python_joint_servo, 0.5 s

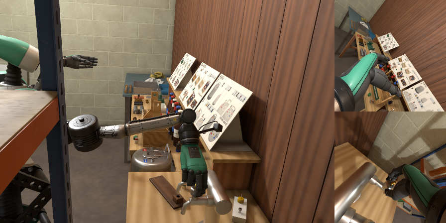R joints 100 75 -75 45 41 -98 81, 384 -784 1015, 0 0 -100, -47 -88 0, 24, tips 13 27 124, 24 65 125, 7 67 126, -9 40 60, -21 39 54. L joints 62 49 -17 144 32 -87 134, 475 147 1276, 72 -69 -8, -69 -72 2, 96, tips 15 12 123, 21 -106 124, 4 -106 125, -13 -107 122, -28 -104 102. Torso joints 223. Base. Camera -159 -1253 1494, 62 72 -31, 77 -64 6
right.servo_j([1.737, 1.304, -1.301, 0.788, 0.717, -1.705, 1.411])
right.gripper.move(0.024)
right.move_thumb(0.013, 0.027, 0.124)
right.move_index(0.024, 0.065, 0.125)
right.move_middle(0.007, 0.067, 0.126)
right.move_ring(-0.009, 0.040, 0.060)
right.move_little(-0.021, 0.039, 0.054)
left.servo_j([1.087, 0.860, -0.304, 2.509, 0.557, -1.518, 2.345])
left.gripper.move(0.096)
left.move_thumb(0.015, 0.012, 0.123)
left.move_index(0.021, -0.106, 0.124)
left.move_middle(0.004, -0.106, 0.125)
left.move_ring(-0.013, -0.107, 0.122)
left.move_little(-0.028, -0.104, 0.102)
torso.move(0.223)
base.move(0.000, 0.000, 0.000)

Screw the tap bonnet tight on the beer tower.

right.servo_j([1.740, 1.289, -1.302, 0.768, 0.711, -1.713, 1.413])
right.gripper.move(0.033)
right.move_thumb(0.013, 0.022, 0.124)
right.move_index(0.024, 0.069, 0.125)
right.move_middle(0.007, 0.070, 0.125)
